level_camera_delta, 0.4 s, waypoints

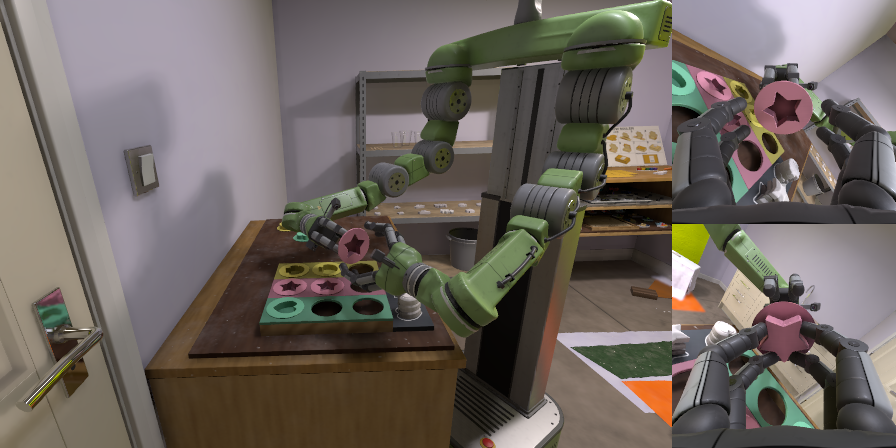R 19 289 691, 54 0 -84, -64 -64 -41, 32, tips 18 -24 147, 18 24 147, -18 13 144, -18 -14 144. L 48 284 651, -54 0 84, 54 -77 35, 83, tips 19 49 147, 18 -50 147, -18 -50 147, -18 49 147. Base. Camera 456, -1 33 95, 100 3 0

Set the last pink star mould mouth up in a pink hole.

R499501501500500500485t500511497i500485495m500497499r500504498 L485503524501502501501t500500500i500500500m500500500r500500500 B500500500
